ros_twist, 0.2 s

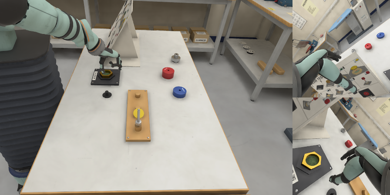R 416 -272 81, 0 5 -100, 99 14 1, 37, tips 13 6 104, 13 75 105, 5 37 62. L 460 -83 333, 0 0 -100, -100 0 0, 81, tips 13 10 103, 18 -89 104, 3 -90 105. Base. Camera 322 -979 525, 26 72 -64, 95 -29 5

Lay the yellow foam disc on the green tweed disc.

right_twist: {linear: {x: 0.055, y: -0.223, z: 0.023}, angular: {x: 0.17, y: 0.02, z: -0.32}}
right_gripper: {position: 0.033}
right_thumb: {thumb_x: 0.000, thumb_y: 0.019, thumb_z: -0.001}
right_index: {index_x: 0.001, index_y: -0.007, index_z: 0.000}
right_middle: {middle_x: -0.005, middle_y: 0.000, middle_z: 0.001}
left_twist: {linear: {x: -0.001, y: -0.002, z: 0.000}, angular: {x: 0.00, y: 0.00, z: 0.00}}
left_gripper: {position: 0.081}
left_thumb: {thumb_x: 0.000, thumb_y: 0.000, thumb_z: 0.000}
left_index: {index_x: 0.000, index_y: 0.000, index_z: 0.000}
left_middle: {middle_x: 0.000, middle_y: 0.000, middle_z: 0.000}
cmd_vel: {linear: {x: 0.000, y: 0.000}, angular: {z: 0.00}}
